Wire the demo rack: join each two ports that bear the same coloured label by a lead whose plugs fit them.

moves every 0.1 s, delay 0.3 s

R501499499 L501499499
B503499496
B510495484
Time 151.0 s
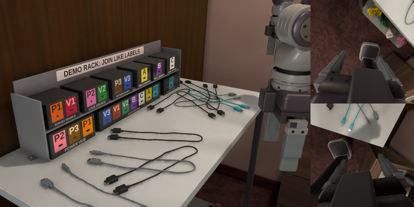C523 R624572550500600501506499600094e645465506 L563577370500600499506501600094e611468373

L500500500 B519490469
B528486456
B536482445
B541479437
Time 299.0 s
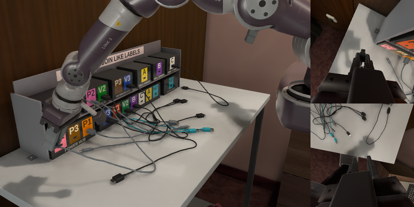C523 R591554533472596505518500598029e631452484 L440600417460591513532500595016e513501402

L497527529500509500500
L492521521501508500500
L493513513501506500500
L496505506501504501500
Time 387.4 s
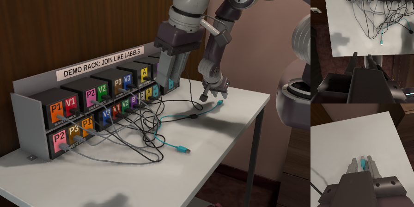C523 R574615552537570561586500449032e575510504 L512554408479595521569500573030e574451393

R501508500
R501505500
R501503500
hold
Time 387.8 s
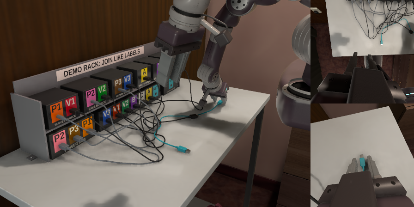C523 R574620552537570561586500448032e574515505 L512554408479595521569500573030e575451393

hold
hold
R501500500500500500468
hold
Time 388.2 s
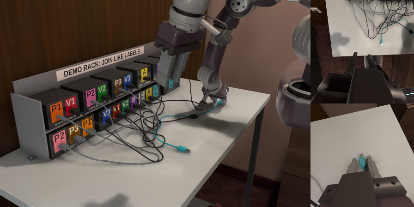C523 R574622552537570562586500448032e574517505 L512554408479595521569500573030e575451393

hold
hold
hold
hold
hold
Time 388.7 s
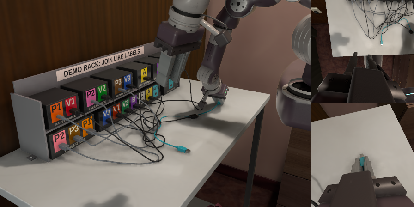C523 R574622552537570562586500448014e574517505 L512554408479595521569500573030e574451393

hold
R501496503488500498500
R500491508476499497500
R498487514472498502500
R496485518474496506500
R494487517480494508500
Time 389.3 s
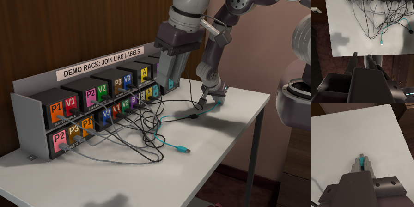C523 R574621553539576553586492449014e575515507 L512554408479595521569500573030e575451393

R494492514487493509500
R494494512490493509500
R494495511491493508500
R493496511493492509500
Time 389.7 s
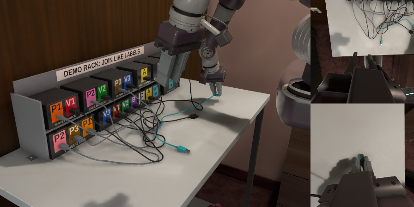C523 R572616560531591528589482459014e581504520 L512554408479595521569500573030e575451393

R493497511495491510500
R493496511495490510500
R493496511496489510500
R492497510498489510500
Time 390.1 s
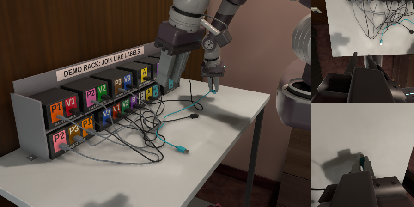C523 R569614566514597517596491473014e587501526 L512554408479595521569500573030e575451393

R490497510500488510500
R490497510500488510500
R490497509501488510500
R490497509503487509500
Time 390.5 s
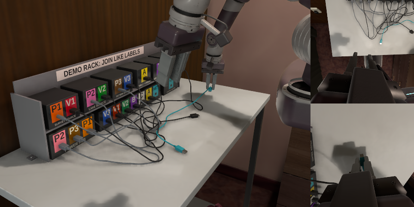C523 R565613571497599513599505489014e591499530 L512554408479595521569500573030e575451393

R489497509505487508500
R489497508505487508500
R489497508506487509500
R488497507507487508500
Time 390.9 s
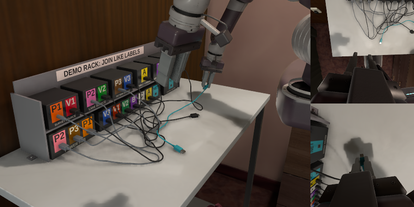C523 R560612575481597514598518509014e595500533 L512554408479595521569500573030e575451393

R488498506508488507500
R488498506509488506500
R486498506510486506500
R481499506515482507500
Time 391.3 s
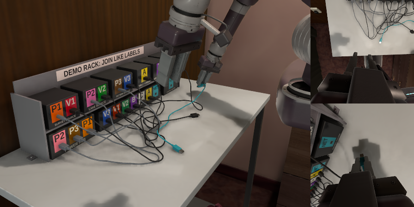C523 R555611579468593517593527527014e597503533 L512554408479595521569500573030e575451393

R476500506521479507500
R473502504524477504500
R472503501525478502500
R473506499522482501500
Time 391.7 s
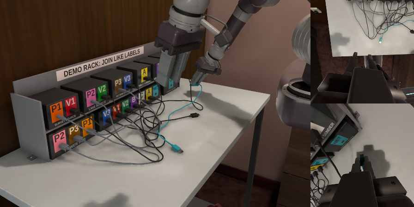C523 R547611582453584526579527556014e600510529 L512554408479596521569500573030e575451393

R475507499518486500500e497532488 Le500499500
R481507500511492500500e494520497
R487505500504496501500
R494503500
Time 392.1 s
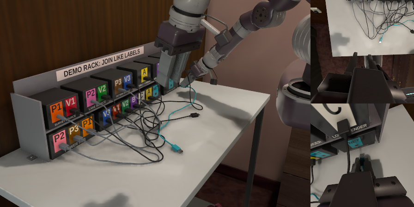C523 R536613583442574535559508580014e602527519 L512554408479595521569500573030e575451393

R498500500
hold
R500499499
hold
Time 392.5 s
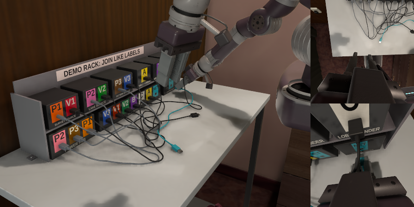C523 R530616583439570537553500585014e600533519 L512554408479595521569500573030e575451393

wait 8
R500499499
hold
hold
hold
R499495502
R497492504501500500500e495492505
R496494504
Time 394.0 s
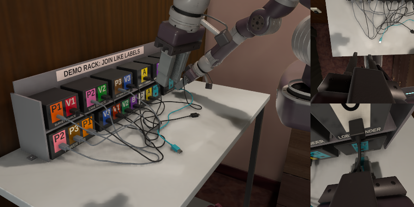C523 R530616583439570537553500585014e600533519 L512554408479595521569500573030e575451393

R495498504
R496500503
R495499504
R493499505
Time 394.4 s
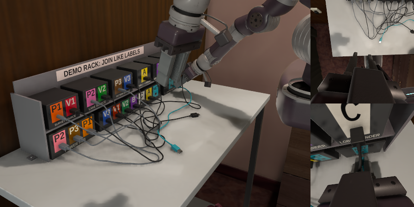C523 R528614585439570538552500585014e598531520 L512554408478595521569500573030e574451393

R491499505
R489499506500500501500
R488498507501500502500
R490498506
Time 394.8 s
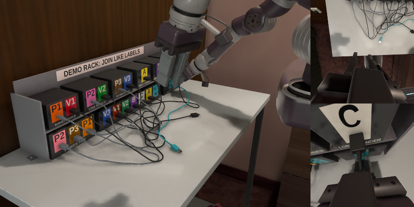C523 R526615586439570538553500585014e596532522 L512554408479595521569500573030e574451393

R491498505
R497498502500500500500
R502498499
R502498498500500500500
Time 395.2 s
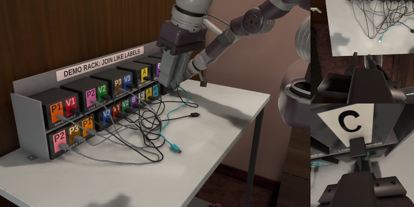C523 R524615587439569538553499585015e594533523 L513553407478595521569500573030e574451393

hold
hold
hold
R500498499
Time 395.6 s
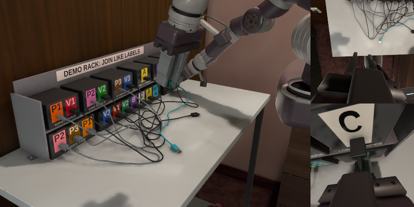C523 R524615587439569538553499585014e595533522 L511554408479596520568500573030e574451393

R498498500499500500513
hold
hold
hold
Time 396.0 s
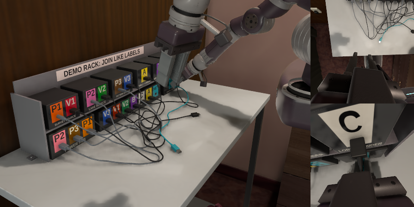C523 R524615587439569538553499585014e595533523 L512554408479595521569500573030e574451393

R500499499
R509498494
R521496486
R533493478e522485483 Le501500500
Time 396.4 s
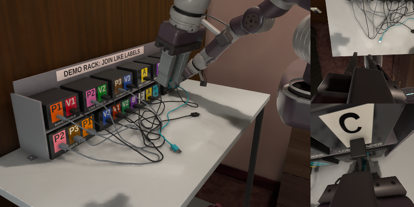C523 R524614587439570538553500585027e595532523 L512554408479595521569500573030e574451393

R540491473500498500500e525477482 Le500501500
R541489469499492499500e524470488 Le499501500
R537489466499485497500e519464497 Le499501500
R529488460498478496500
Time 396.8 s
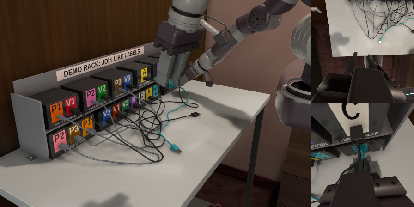C523 R532613582439570538553500585027e601529518 L512554408479596520569500573030e575451393

R520487454498473495500
R512486449498471494500
R506486446498470494500
R501488445499470494500
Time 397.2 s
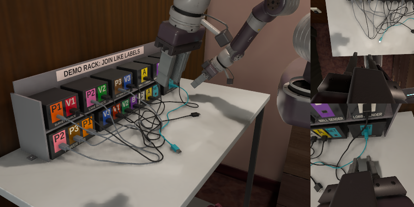C523 R548608567435572524534499594027e610515514 L512554408479596521569500573030e574451393

R497490445500470494500
R493493445500470494500
R489495446500470495500
R486496447501470495500
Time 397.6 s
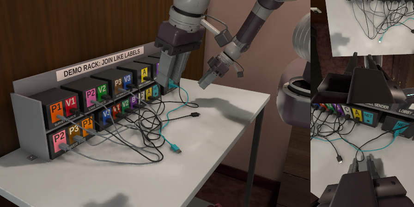C523 R551602545438578495491499600027e611504511 L512554408479596521569500573030e574451393

R484498448502470495500
R484499448503470495500
R483499449503470496500
R484499448504470497500
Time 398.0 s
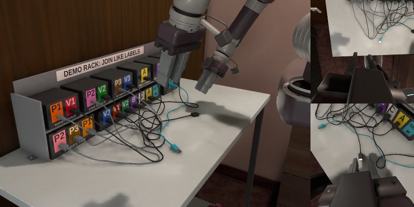C523 R547600525450583475454499589027e605499506 L512554408479595521569500573030e575451393

R484500449504470497500
R484500450504470498500
R484500450505471498500
R484501451505471499500
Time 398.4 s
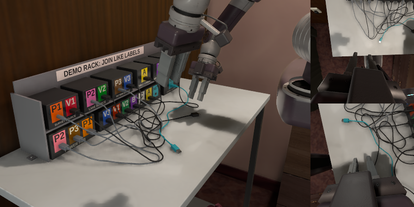C523 R539600500473588461416499555027e594498499 L512554408479595520569500573030e575451393

R484504452505471500500e466502475 Le500501500
R483511455505471500500e463507474 Le500502500
R482517458505471501500e466517473 Le500502500
R483521466504471502500e470522474 Le500502500
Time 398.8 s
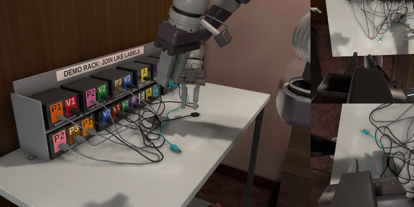C523 R532601480492591460402500519027e583501488 L512554408479595520569500573030e575451393

R485522474504471502500e473523477 Le500502500
R490519482504476503500
R494513489503482503500
R498507495501490502500
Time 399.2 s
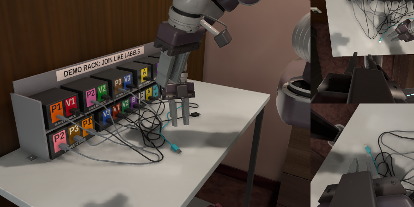C523 R523608460510595469405500469027e568507476 L511554408479596521569500573030e575452393

R500503499500497501500
hold
hold
hold
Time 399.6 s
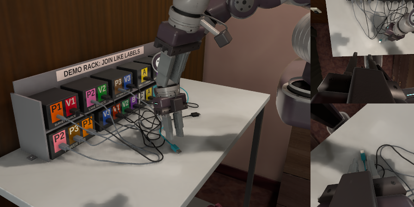C523 R520614454516596477417500445027e563514470 L512554408479595521569500573030e575452393

hold
R501499500
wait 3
R502506500499500500500
R501513499499500499500e494510501
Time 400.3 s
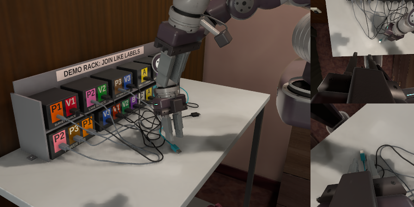C523 R519615454515596477417500444027e563514470 L512554408479595521569500573030e575452393

R501515499e492510500 Le497499500
R501514500e494508500 Le499501500
R502510500
R502505500
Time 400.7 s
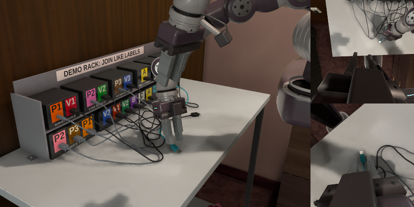C523 R519618454516596476417500444027e562517470 L512554408479595521569500573030e575452393

R502503500
hold
hold
R501499501499500500473
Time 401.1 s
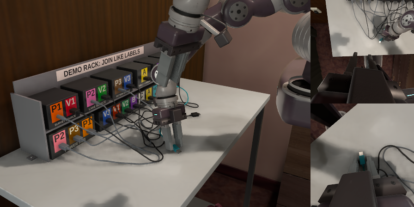C523 R519623454516596476417500444027e560520470 L512554408479595521569500573030e575452393

hold
R501499500
hold
hold
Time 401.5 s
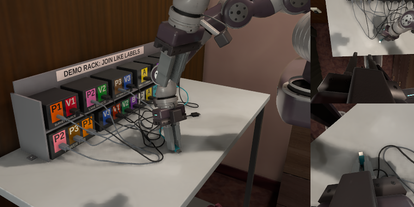C523 R519623454516596476417500444015e560520470 L512554408479595521569500573030e575452393

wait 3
R502491501
R503482501501502500500
R505471504502508501500
R508462509502514501500
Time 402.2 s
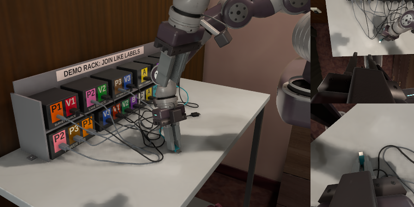C523 R519623454516596475417500444014e560520470 L512554408479595521569500573030e575452393

R512459515503521501500
R514462521505527501500
R516468527505528500500
R516473533505529499500
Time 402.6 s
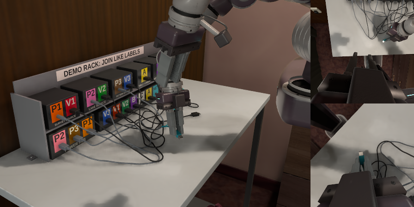C523 R521611456512596476411499454014e563507471 L512554408479595521569499573030e575452393

R516479537505529499500
R516483540504529499500
R515487542503529499500
R514490544503529498500
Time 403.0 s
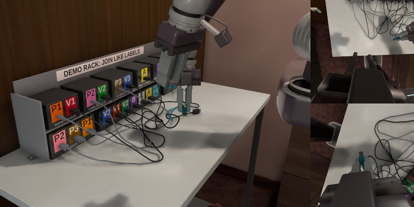C523 R527597467500598480400499495014e573489477 L512554408479595521569499573030e575452393

R513492545502530499500
R512494546501530499500
R510496547500530500500
R508497548500530501500
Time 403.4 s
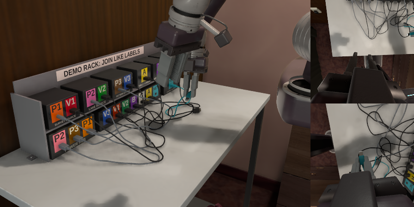C523 R533591488493599486410500543014e580481485 L512554408479595521569499573030e575452393

R505499549500529501500
R501501549499529502500
R497504549499530503500
R493506549499530505500
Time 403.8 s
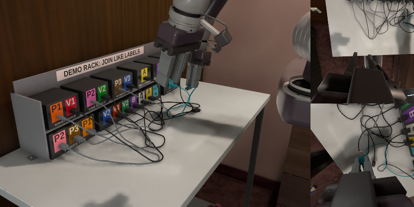C523 R536589509486599489438500578014e584479495 L512554408479595521569500573030e575452393

R490510547500529506500
R487515544500529506500
R482521537501529507500
R477526531502529508500
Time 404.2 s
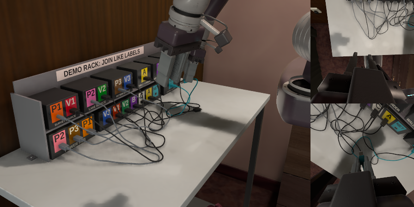C523 R534591530478597495478500598014e586483506 L512554408479595521569500573030e575452393

R475529524502529508500
R474531519503528508500
R476529516504524507500
R479525513503518505500
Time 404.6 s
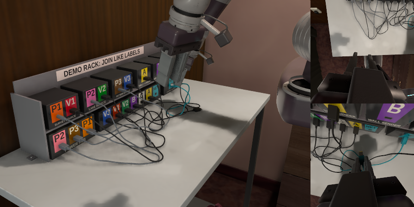C523 R525602545468595507522500598014e582494513 L512554408479595521569500573030e575452393

R485518509502510503500
R490512505
R495506503501501501500
R499502501
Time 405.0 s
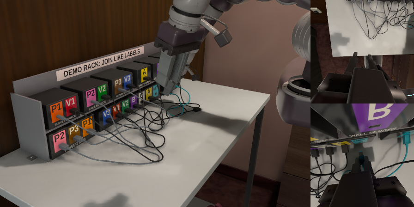C523 R515614552465591521551500586014e574507515 L512554408479595521569500573030e575452393

R500500500
hold
hold
hold
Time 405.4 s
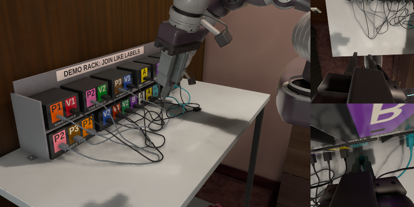C523 R513616553465591522552499585014e572512515 L512554408479595521569500573030e575452393

hold
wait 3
R498497503
R495496506
R495498505
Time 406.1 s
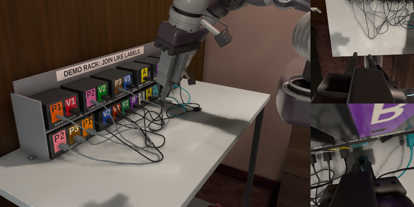C523 R513616553464591522552499585014e572512515 L512554408479595521569500573030e575452393

R496500504
R496501503
R495501504
R493500505
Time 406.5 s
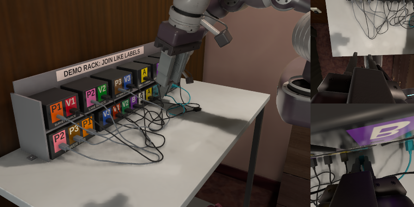C523 R510616555465591522552499585014e572513515 L512554408479595521569500573030e575452393

R491499506500500501500
R489499507
R488499508502500502500
R490498507502500503500
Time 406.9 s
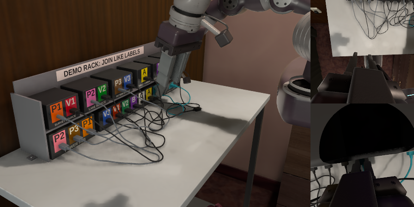C523 R508616557465591522552500585014e571516516 L512554408479595521569500573030e575452393

R492498505
R498498502501500502500
R503498498501500500500
R504498498
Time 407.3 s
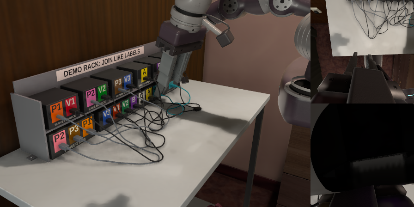C523 R506616558465591522552500585015e570520516 L512554407478595521569500573030e575452393

R504498497
hold
hold
hold
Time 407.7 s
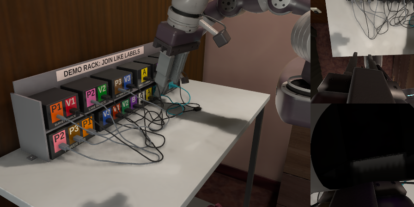C523 R506617558464591523552499585014e571517516 L511554408479596520569500573030e575452393

R500498500
R499498501500500500513
R498498501
hold
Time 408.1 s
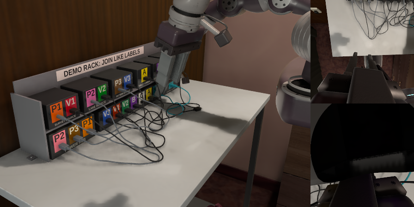C523 R507617557464591523552499585014e571517516 L512554408479595521569500573030e575452393

hold
R501499500
R506493497
R511487493499501500500
R514485492498507498500
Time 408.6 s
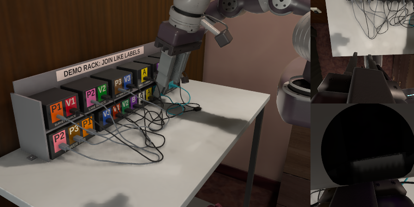C523 R506616558465591522552499585027e571518516 L512554408479595521569500573030e575452393

R515486493497514496505
R517489493496521495500
R519492492495526494500
R520495492494528494500
